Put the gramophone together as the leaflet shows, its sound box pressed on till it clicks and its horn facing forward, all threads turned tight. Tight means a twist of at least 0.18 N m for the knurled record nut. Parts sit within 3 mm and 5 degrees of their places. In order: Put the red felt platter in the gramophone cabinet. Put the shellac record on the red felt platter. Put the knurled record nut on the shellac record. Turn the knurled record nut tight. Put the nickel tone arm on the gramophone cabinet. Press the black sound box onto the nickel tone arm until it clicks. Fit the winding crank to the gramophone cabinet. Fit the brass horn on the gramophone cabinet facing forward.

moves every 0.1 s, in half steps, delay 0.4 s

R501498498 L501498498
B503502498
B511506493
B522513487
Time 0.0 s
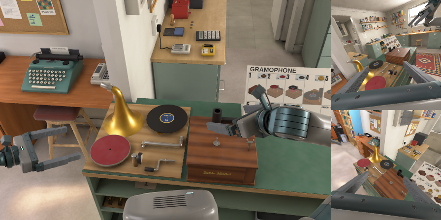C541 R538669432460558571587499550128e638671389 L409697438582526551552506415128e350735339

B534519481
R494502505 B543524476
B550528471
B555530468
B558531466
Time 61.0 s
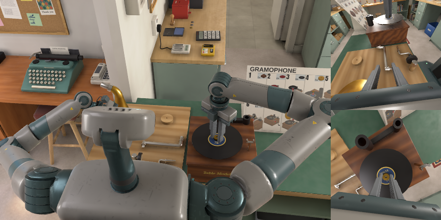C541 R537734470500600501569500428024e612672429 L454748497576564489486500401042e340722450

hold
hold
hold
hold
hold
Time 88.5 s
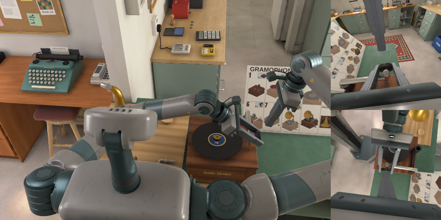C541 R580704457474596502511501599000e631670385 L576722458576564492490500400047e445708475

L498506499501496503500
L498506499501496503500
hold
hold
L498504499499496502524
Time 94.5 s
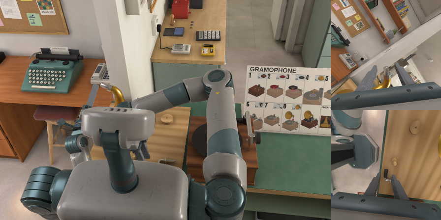C541 R466755460517598497515500599040e536668470 L410710526513480597539411476065e421784405

R505500496 L506498499
hold
hold
hold
hold
R504514498
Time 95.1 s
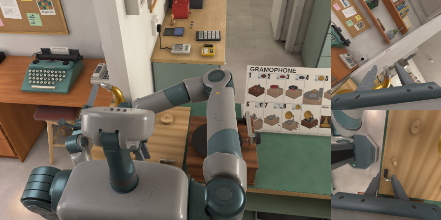C541 R466755460517598497515500599040e536669470 L411710526513480597539411476065e422784405

R504530498 L502496497
R507542497
R507548497
R506548499
R504546498500498500500
R504534498
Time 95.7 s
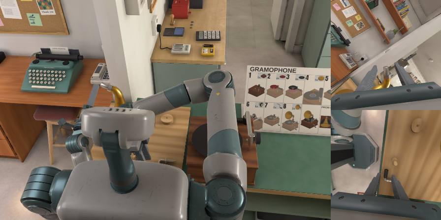C541 R467759460517598497515500599040e536671470 L411710526513480597539411476065e422784405

hold
hold
hold
hold
R501498498502500501460
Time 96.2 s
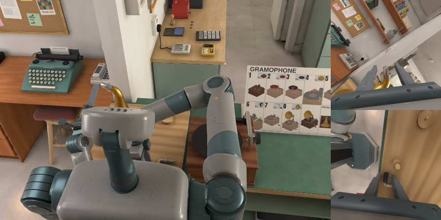C541 R467767460517598497514500599040e536677471 L411710526513480597539411476065e422784405

hold
hold
hold
hold
hold
R499472497
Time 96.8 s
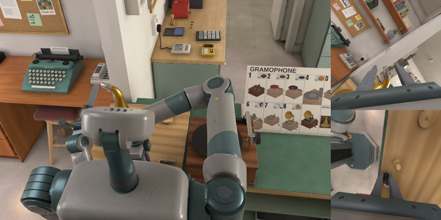C541 R467767460517599498514500599017e537677471 L411710526513480597539411476065e422784405

R499444497e502456497
R501406498
R502382497
R507366497498504499500
R514362497498508499500
R527362499498516499500
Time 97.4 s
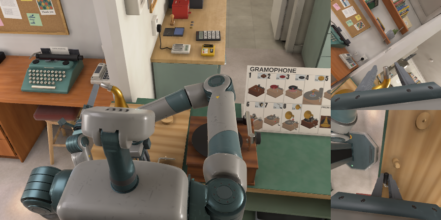C541 R467761460517599498514500599017e537671470 L411710526513480597539411476065e422784405

R540364501501524498500 L501498498
R557370502501532498500
R568378503500540500500
R578392503498546499500
R584406504498550499500e588442454
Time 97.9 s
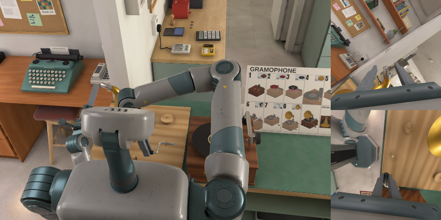C541 R471735460517599497521500598017e543655467 L411710526513480597539411476065e422784405

R584420504498552499500
R584432504498552499500
R584440504500552500500
R584446504501552498500
R584452504501552498500
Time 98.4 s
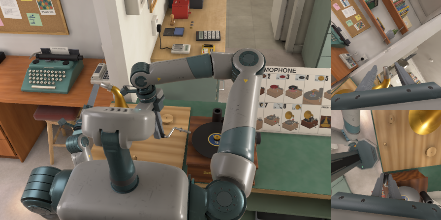C541 R485714461515599492549500587017e559642458 L411710526513480597539411476065e422784405

R584456504499552497500
R584460504498552499500
R585464507500552500500
R583468506500552500500
R583470506501552498500e567494444
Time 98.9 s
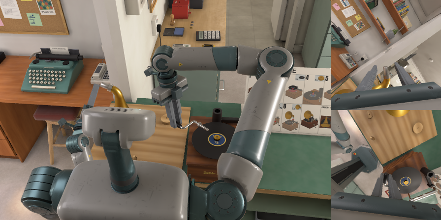C541 R502704463511599487577500564017e576637448 L411710526513480597539411476065e422784405

R583472506499552497500e563494444
R583476506499552497500
R583480506500552500500
R582484508500552500500
R582486508500552500500
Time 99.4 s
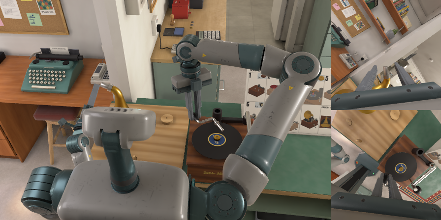C541 R518697464506599484594500533017e590636437 L411710526513480597539411476065e422784405

R579488506501548498500
R557492502499536497500
hold
R510496500
hold
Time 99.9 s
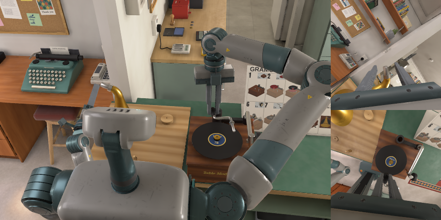C541 R535694466499598483600501498017e602637426 L411710526513480597539411476065e422784405

hold
hold
hold
hold
R497498498
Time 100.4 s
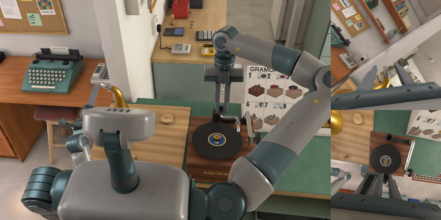C541 R539694467499598482599499489017e604638424 L411710526513480597539411476065e422784405

R495498497
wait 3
R523496501500516500500
R548494504500532500500
R570492507500546500500e539510454
R580494507500550500500
R582494508501552498500
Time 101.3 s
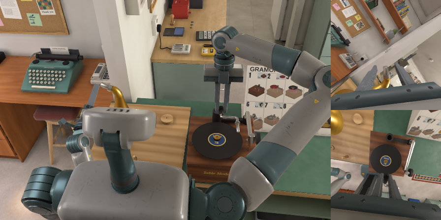C541 R539694466499598482599499489017e605638424 L411710526513480597539411476065e422784405

R582498508501552498500
R581502509501552498500
R581506509500552500500
R581510509500552500500
R581512509500552500500
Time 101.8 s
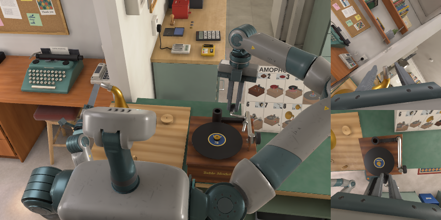C541 R553693468493598484592500460017e612641414 L411710526513480597539411476065e422784405

R582516508501552498500e527520460
R584518509499552497500e524518461
R583522511499552497500
R583526511499552497500
R583530511501552498500
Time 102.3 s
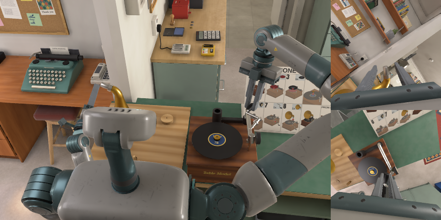C541 R569695471487598487572500430017e619646406 L411710526513480597539411476065e422784405

R582536508500552500500
R582542508500552500500
R581548509500552500500
R580560511501552498500
R575572510501550498500
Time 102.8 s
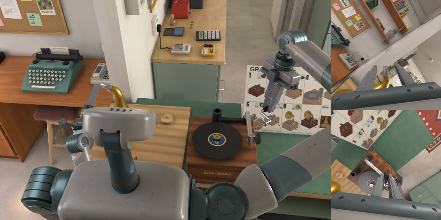C541 R586701473484598492543500410017e624651398 L411710526513480597539411476065e422784405

R565590511501548498500e515536479
R555604509501542498500
R536616508501534498500
R518622505501524498500
R499624504500514500500
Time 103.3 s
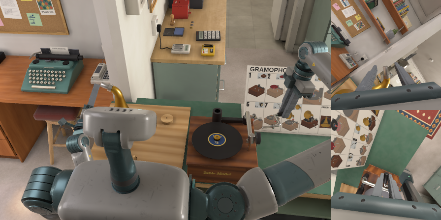C541 R602712475482598498509500400017e628658393 L411710526513480597539411476065e422784405

R487622501
R481610499e500526514
R481590499
R487558501
R491530499
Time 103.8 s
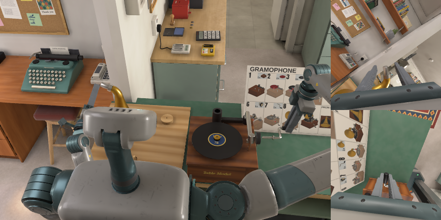C541 R608736477483599501490499401017e629666392 L411710526513480597539411476065e422784405

hold
hold
hold
hold
R493498500501502498500
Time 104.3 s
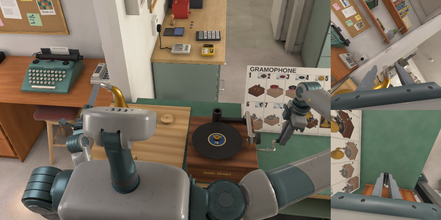C541 R605751477483598501489499401017e629669393 L411710526513480597539411476065e422784405

R487498501
R482498502
R482498502
R483498500
R484498499
hold
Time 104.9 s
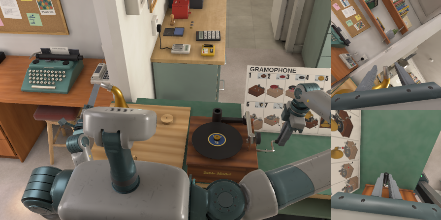C541 R604751478483599502488500401017e629669394 L411710526513480597539411476065e422784405

hold
hold
hold
hold
R491498499
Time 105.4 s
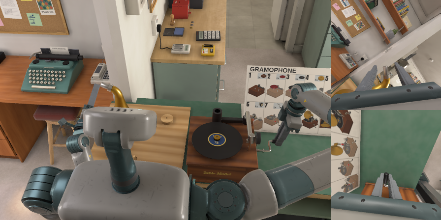C541 R601751478483599502488500401017e629669394 L411710526513480597539411476065e422784405

R483498500
R473498501
R467496502501500498500
R464496502
R463498504
R469498503
R477498501
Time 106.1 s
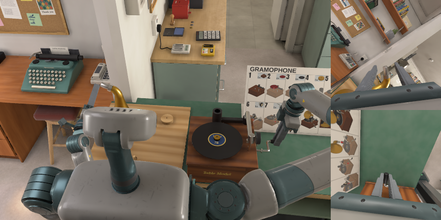C541 R599751478483599502488500401017e629669395 L411710526513480597539411476065e422784405

hold
hold
hold
hold
R497506498501500498505
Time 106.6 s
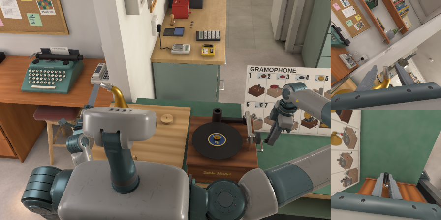C541 R593751479483599502488500401017e628668397 L411710526513480597539411476065e422784405

R495516497
R496530492
R495540487
R493548475
R492550465500500500505
R492546456
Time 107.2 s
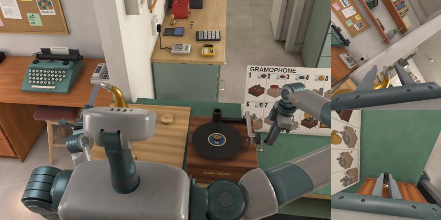C541 R593752479484599502489500401017e628669397 L411710526513480597539411476065e422784405

R490538447e510516471
R490526444e512510462
R490516447501498503505e510508464
R490506454
R492502463
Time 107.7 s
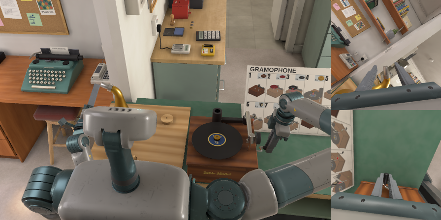C541 R593762475485599503487501401018e629672394 L411710526513480597539411476065e422784405

hold
R497498486500498500500
hold
hold
hold
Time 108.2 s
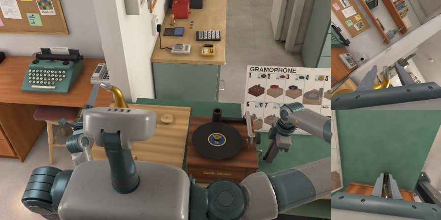C541 R591765466483599503488501401017e631674387 L411709526513480597539411476065e422784405

R497498498500498500523
hold
hold
R498496499
R498494499 L501502498502500501500
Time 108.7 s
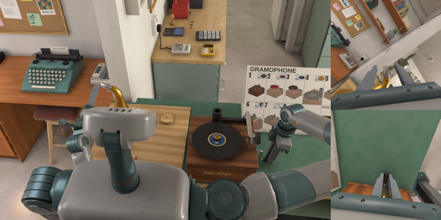C541 R591765465484599502488500401017e631674387 L411710526513480597539411476065e422784405

R501478498 L524516497510504500500
R504458498 L552534495518508498500e483516440
R512432496 L573548492524512497500e474520421
R526414494 L580552489525512495500e469516425
R554410491 L557540491519510496500e475510449
R581414488 Le482506473
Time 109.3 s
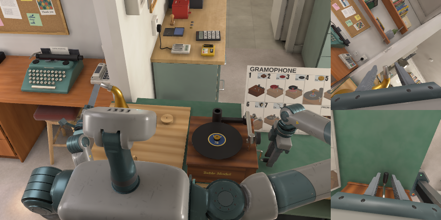C541 R592764465483599502489500401040e631674386 L413711526514478596539412474065e422785401

R591428487
R584444487
R554462491 L499500497
hold
R509490497
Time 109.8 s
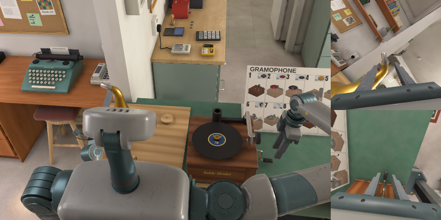C541 R601748464483599503489501401040e633672379 L425718525519465592535415460065e418787391

hold
hold
hold
hold
hold
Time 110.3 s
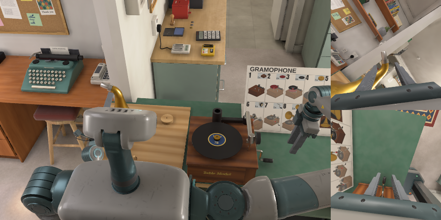C541 R610743463483599502489500401040e633672377 L425719525520465591535416460065e417787391

L496498499
L494498498
hold
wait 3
L500496507
L500492517
